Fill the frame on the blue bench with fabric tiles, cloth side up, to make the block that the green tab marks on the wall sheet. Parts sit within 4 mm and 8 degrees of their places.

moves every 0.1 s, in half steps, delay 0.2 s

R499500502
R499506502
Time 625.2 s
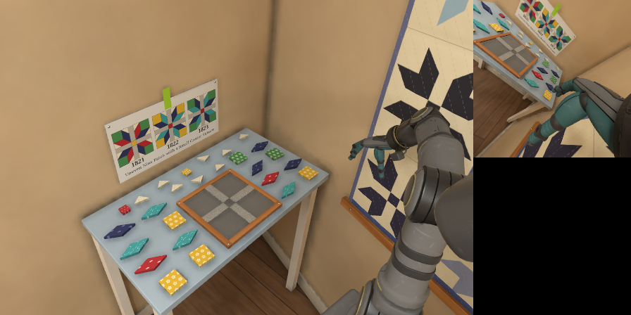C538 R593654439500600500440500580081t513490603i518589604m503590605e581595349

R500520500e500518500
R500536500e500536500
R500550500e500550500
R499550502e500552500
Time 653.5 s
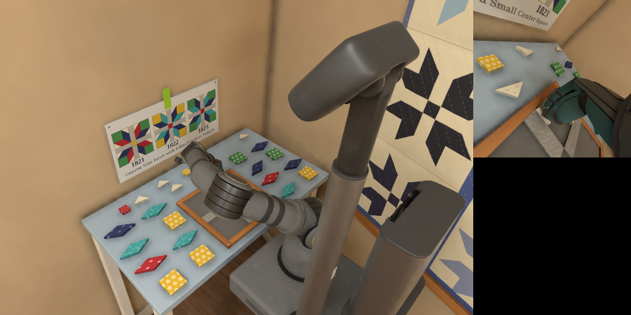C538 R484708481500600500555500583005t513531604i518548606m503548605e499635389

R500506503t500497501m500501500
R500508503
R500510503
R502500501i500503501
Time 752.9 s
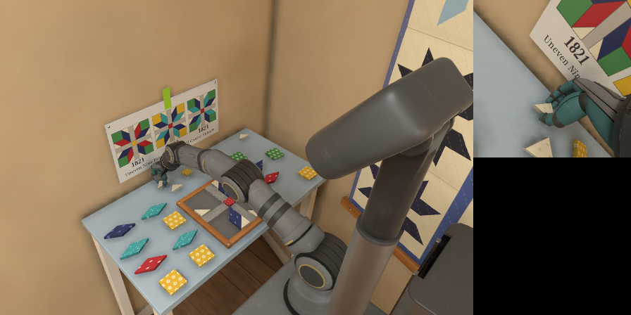C538 R436715485500600500428500569020t513522605i518555605m503554606e507645412

Ri500496499
Ri500495499m500495499
Rt500508498m500495498
Rt500505498i500497499
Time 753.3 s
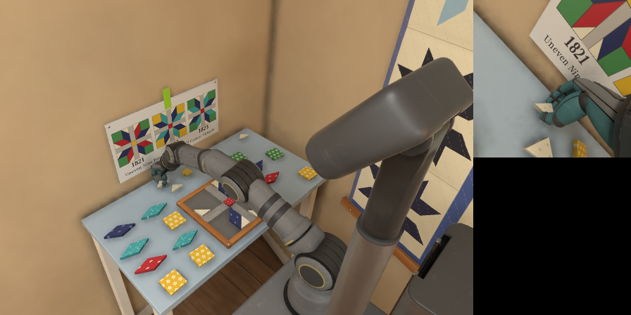C538 R436715485500600500428500569018t513524605i518555605m503554606e507645412

Rm501496499
Rm501497499
R502498501t500506499
R502488501
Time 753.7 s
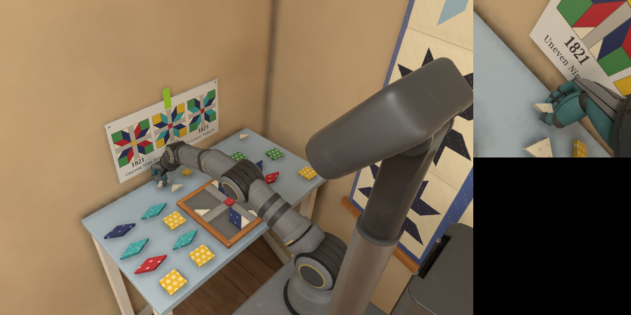C538 R436715485500600500428500569018t513523604i518554605m503554606e507645412

R504476498
R513458488499494502500t500507499
R529448473499486502500i499497499
R555456452499476502500m500496498
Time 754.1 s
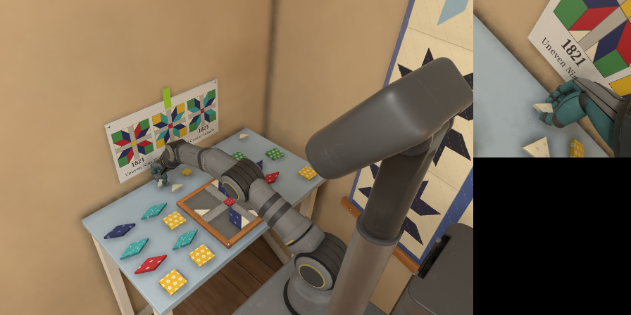C538 R436712484500600500428500569018t513523604i518554605m504554606e507645412

R576474434500466500500t500508498i499496499
R588490418500460500500
R591496412500458500500t500509498i500496499
R591498412498458499500
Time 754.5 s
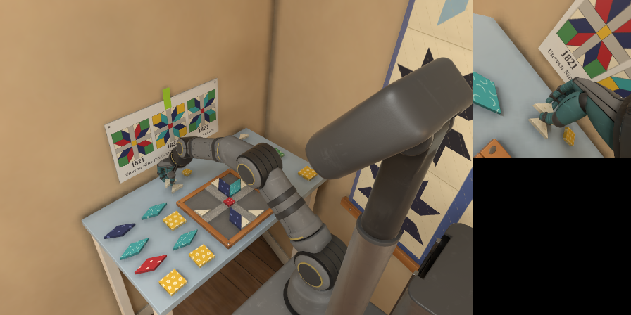C538 R446706475499600500418499557018t513524605i517554605m503554605e516631410

R591500415498458499500
R591500415498456499500
R592500416498456499500
R589500416498458499500
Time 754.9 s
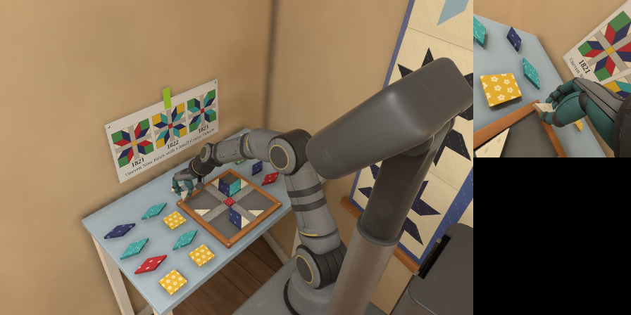C538 R462705460499600501406499534017t513524605i518554605m503554605e534618407

R585502421498460499500
R575506430497466500500
R560508444497472500500
R541510462497480500500
